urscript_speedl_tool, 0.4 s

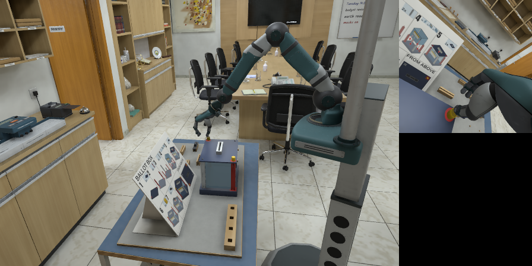R -7 575 1266, 0 100 0, -94 0 34, 31, tips 16 24 124, 22 69 126, 4 70 126. Base. Camera 807, -2 41 91, 100 4 0

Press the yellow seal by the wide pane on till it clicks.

speedl(in_tool([0.001, 0.000, 0.011, 0.00, 0.00, 0.00]), a=5)
rq_move(168)
set_thumb([0.000, 0.000, 0.000])
set_index([0.000, 0.000, -0.003])
set_middle([0.000, 0.000, 0.000])
set_base([0.000, 0.000, 0.000])
